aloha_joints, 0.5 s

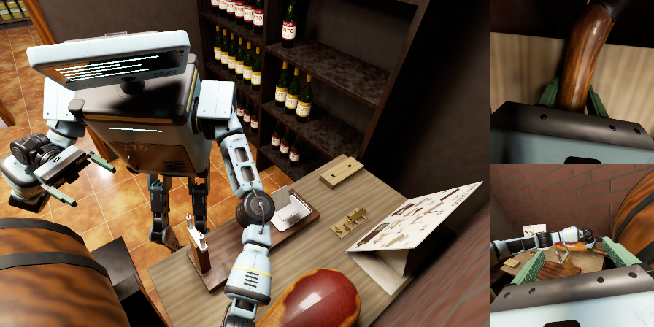R joints 62 24 -24 142 -117 68 15, 380 -18 433, 38 91 -16, 92 -39 -3, 110. L joints 84 29 -68 40 -104 68 -51, 656 340 16, 16 -14 -98, -84 -54 -6, 47. Torso joints 460. Base. Camera 786 394 942, -71 -6 -70, -9 100 1
[1.459, 0.502, -1.189, 0.695, -1.815, 1.180, -0.885, 0.43, 1.087, 0.424, -0.414, 2.483, -2.035, 1.192, 0.263, 1.00, 0.460, 0.000, 0.000, 0.000]

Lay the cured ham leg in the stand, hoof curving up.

[1.423, 0.658, -1.139, 0.963, -1.760, 1.183, -0.837, 0.34, 1.086, 0.424, -0.414, 2.486, -2.036, 1.193, 0.265, 1.00, 0.460, 0.000, 0.000, -0.001]
